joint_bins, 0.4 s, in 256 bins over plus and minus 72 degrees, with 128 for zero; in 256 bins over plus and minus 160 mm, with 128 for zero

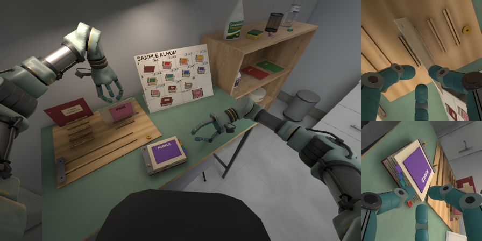R joints 61 33 -72 74 -68 89 120, 476 -37 86, -38 86 -33, 69 51 52, 22, tips 0 -19 147, 16 9 147, -16 10 147. L joints 88 41 -75 70 -144 127 21, 603 336 168, 3 3 -100, 79 61 4, 21, tips 0 19 146, 16 -9 146, -16 -10 146. Torso joints 405. Base. Camera 107 5 560, 68 4 -73, 5 -100 0

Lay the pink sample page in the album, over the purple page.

128 128 128 128 128 128 128 39 128 128 128 128 128 128 128 128 128 124 128 129 129 128 125 130 39 128 128 128 128 128 128 128 128 128 128 128 128 128
